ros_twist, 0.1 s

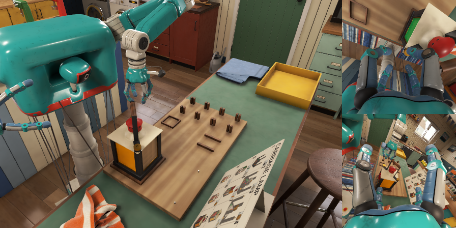R 416 -215 1273, -4 100 -7, 97 2 -26, 126, tips 0 -73 123, 72 0 123, 0 72 123, -72 0 123. L 365 139 1123, 4 -4 -100, 99 -12 4, 46, tips 0 30 123, 29 0 123, 0 -29 123, -29 0 123. Camera 1014 -299 1628, -59 54 -60, 67 74 2

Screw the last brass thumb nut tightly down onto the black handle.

right_twist: {linear: {x: 0.000, y: 0.000, z: 0.000}, angular: {x: 0.00, y: 0.00, z: 0.00}}
right_gripper: {position: 0.126}
right_thumb: {thumb_x: 0.000, thumb_y: 0.000, thumb_z: 0.000}
right_index: {index_x: 0.000, index_y: 0.000, index_z: 0.000}
right_middle: {middle_x: 0.000, middle_y: 0.000, middle_z: 0.000}
right_ring: {ring_x: 0.000, ring_y: 0.000, ring_z: 0.000}
left_twist: {linear: {x: -0.026, y: 0.173, z: 0.100}, angular: {x: 0.06, y: 0.10, z: 0.00}}
left_gripper: {position: 0.049}
left_thumb: {thumb_x: 0.000, thumb_y: 0.000, thumb_z: 0.000}
left_index: {index_x: 0.000, index_y: 0.000, index_z: 0.000}
left_middle: {middle_x: 0.000, middle_y: 0.000, middle_z: 0.000}
left_ring: {ring_x: 0.000, ring_y: 0.000, ring_z: 0.000}
